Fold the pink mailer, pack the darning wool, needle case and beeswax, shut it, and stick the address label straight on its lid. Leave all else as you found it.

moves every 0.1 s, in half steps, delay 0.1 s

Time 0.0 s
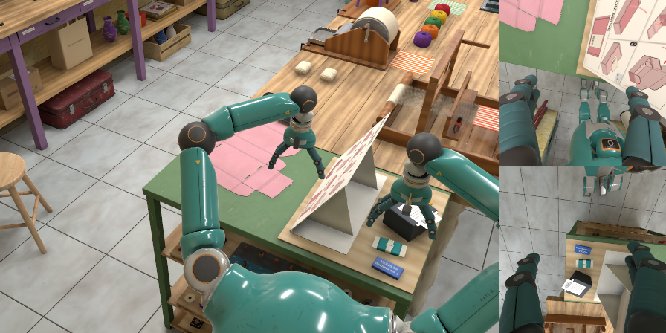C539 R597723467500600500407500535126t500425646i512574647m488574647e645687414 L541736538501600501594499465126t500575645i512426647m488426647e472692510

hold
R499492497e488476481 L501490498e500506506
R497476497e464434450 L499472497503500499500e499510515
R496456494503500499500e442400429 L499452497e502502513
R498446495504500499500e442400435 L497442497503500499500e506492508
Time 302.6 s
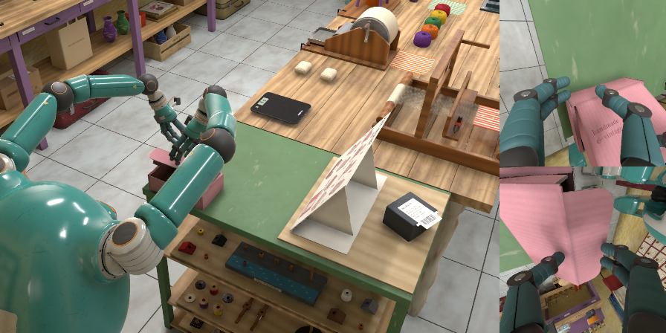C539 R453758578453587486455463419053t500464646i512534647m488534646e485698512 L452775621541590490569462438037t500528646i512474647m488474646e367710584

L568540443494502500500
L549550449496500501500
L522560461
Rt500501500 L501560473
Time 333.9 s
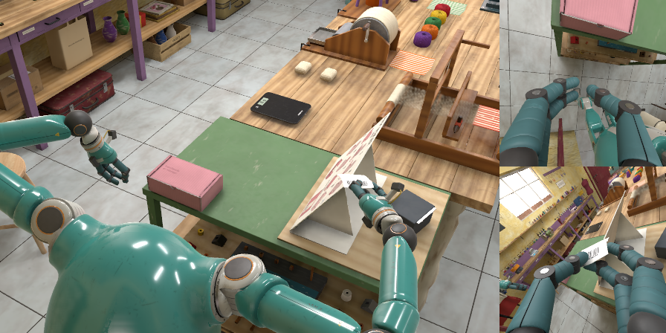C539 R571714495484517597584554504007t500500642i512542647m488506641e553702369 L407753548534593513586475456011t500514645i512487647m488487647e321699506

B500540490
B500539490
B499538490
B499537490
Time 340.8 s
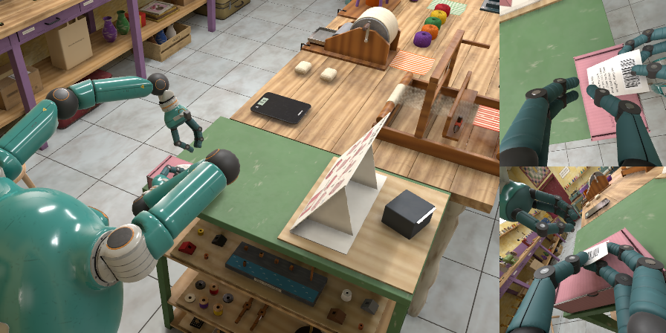C539 R453769572536517592574555461007t500500642i512542647m488506641e487710506 L462760597547585476431519431011t500514645i512487647m488487647e369706574

L498500499500498500500
hold
hold
R504506506496492494500 L508526488
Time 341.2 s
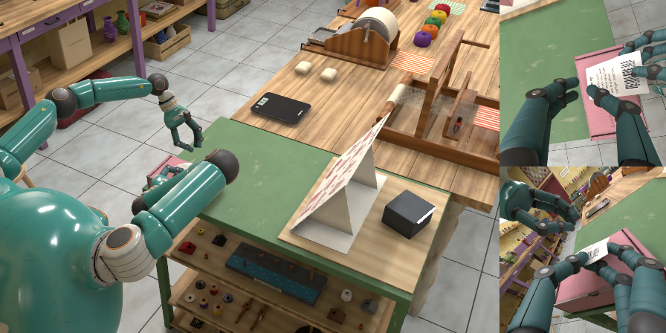C539 R452769572536517592574555461007t500500642i512542647m488506641e487710506 L461760597547585477431519430011t500514645i512487647m488487647e368706574

R509514510493486489500 L517552476
R509520510495490490500 L516556478
R507520505498494495500 L508540488
R501520503 L499532496
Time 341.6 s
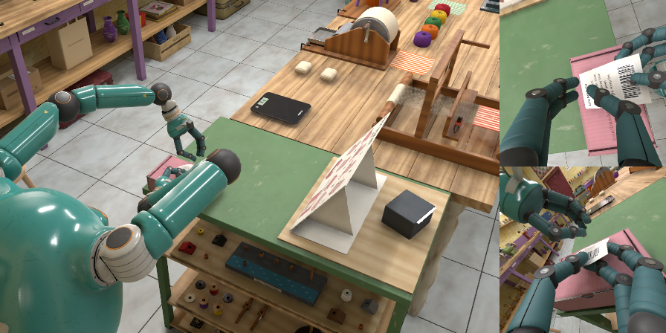C539 R454772574530518594580548465007t500500642i512542647m488506641e488710505 L464770593547585477431519430011t500514645i512487647m488487647e369710574

R500518500 L497530497
R500512500 L498518499
L500506500
hold
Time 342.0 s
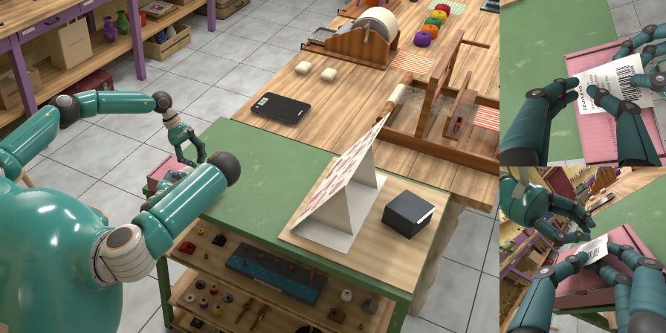C539 R454775574530518594580548465007t500500642i512542647m488506641e488712506 L464774592547585477431519430011t500514645i512487647m488487647e369712575

hold
R500502500 L499512497
L499524496
R499504502 L499528496
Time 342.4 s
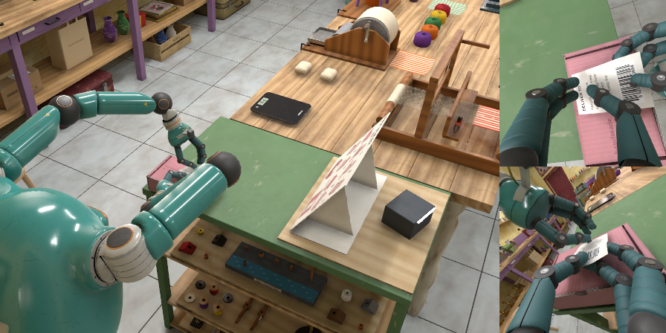C539 R454775574530518594580548465007t500500642i512542647m488506641e488712506 L464776592547585477431519430011t500514645i512487647m488487647e369714575

L499522497
R500502500 L500520500
R502502501 L500518500
Re494496504
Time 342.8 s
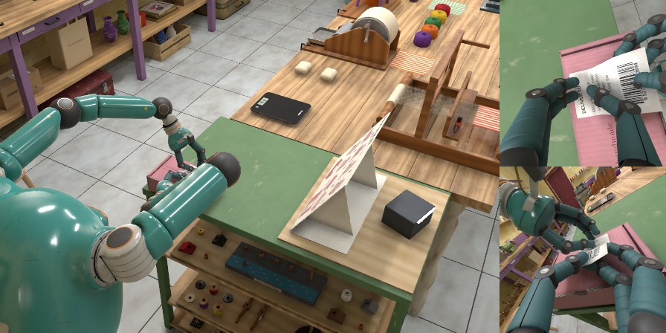C539 R454775574530518594580548465007t500500642i512542647m488506641e488712506 L464779592548585477431520430010t500514645i512487647m488487646e369715575

hold
hold
Lt500501501
hold
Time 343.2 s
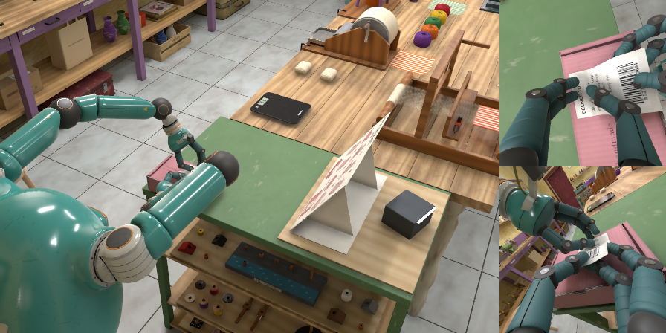C539 R454776574530518594580548465007t500500642i512542647m488506641e487712506 L464779592548585477431520430010t500514645i512487647m488487646e369715575

Lt500502501m500499501
hold
R502498505 Lm500499502
hold
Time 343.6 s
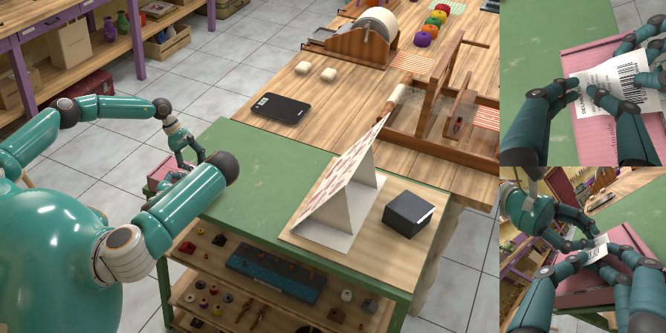C539 R454776574530518594580548465007t500500642i512542647m488506641e487711506 L464779592548585477431520430010t500514645i512487647m488487646e369716575

hold
Lt500502501
hold
Rt500494500i500506500m500503502
Rt500496499m500504503 Lm500498502
Rt500495499 Lt500502501
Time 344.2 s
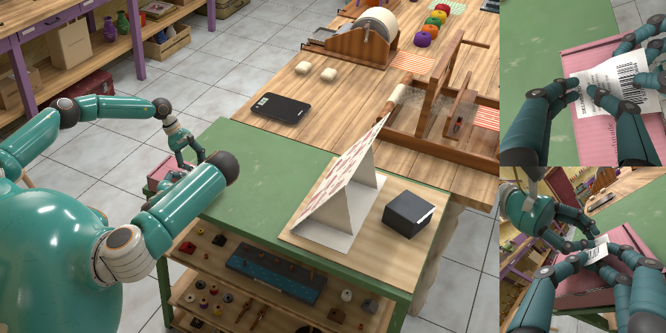C539 R454775574530518594580548465010t500498642i512544647m488506641e487711506 L464779592548585477432520430010t500514646i512487647m488487646e369715575

Rt500495499m500505503
Rt500492502 Lm500497502
Rt500490503m500504501 L498518499
Rt500489504m500502499
